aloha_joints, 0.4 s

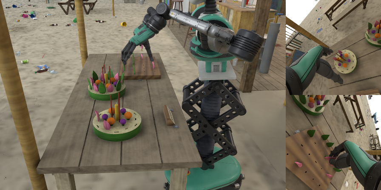R joints 67 71 -52 124 66 -83 16, 458 -264 173, -4 -31 -95, 88 45 -18, 2, tips 15 37 124, 24 55 126, 6 54 125, -10 41 59, -21 40 53. L joints 83 113 -52 136 86 -79 47, 349 401 281, -1 0 -100, -94 -34 0, 96, tips 15 12 123, 21 -106 124, 4 -106 125, -13 -107 122, -28 -104 102. Torso joints 258. Base. Camera 162 1368 612, 15 -88 -45, -99 -17 0
[1.446, 1.978, -0.899, 2.375, 1.501, -1.370, 0.817, 1.00, 0.015, 0.012, 0.123, 0.021, -0.106, 0.124, 0.004, -0.106, 0.125, -0.013, -0.107, 0.122, -0.028, -0.104, 0.102, 1.167, 1.236, -0.906, 2.171, 1.151, -1.447, 0.273, 0.02, 0.015, 0.037, 0.124, 0.024, 0.055, 0.126, 0.006, 0.054, 0.125, -0.010, 0.041, 0.059, -0.021, 0.040, 0.053, 0.258, 0.000, 0.000, 0.000]

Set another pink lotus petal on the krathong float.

[1.446, 1.978, -0.899, 2.374, 1.501, -1.370, 0.817, 1.00, 0.015, 0.012, 0.123, 0.021, -0.106, 0.124, 0.004, -0.106, 0.125, -0.013, -0.107, 0.122, -0.028, -0.104, 0.102, 1.246, 1.101, -0.880, 2.111, 1.260, -1.488, 0.033, 0.00, 0.016, 0.044, 0.123, 0.023, 0.051, 0.125, 0.006, 0.052, 0.124, -0.010, 0.041, 0.060, -0.021, 0.040, 0.053, 0.258, 0.000, 0.000, 0.000]
